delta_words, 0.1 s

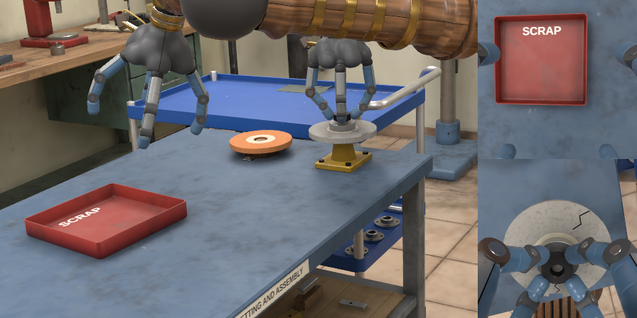R 193 464 1701, 0 100 0, 99 0 -13, 33, tips 0 -26 178, 26 -1 178, 0 26 178, -26 -1 178. L -201 370 1424, -32 93 16, -5 -19 98, 169, tips 0 95 179, 95 0 179, 0 -94 179, -95 0 179. Camera 585, -2 31 95, 100 8 0

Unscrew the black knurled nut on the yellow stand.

R up 1 tipaway 0 open 1t500499500i501500500m500502500r498500500 L right 0 open 1t500500499i500500500m500500500r500500500
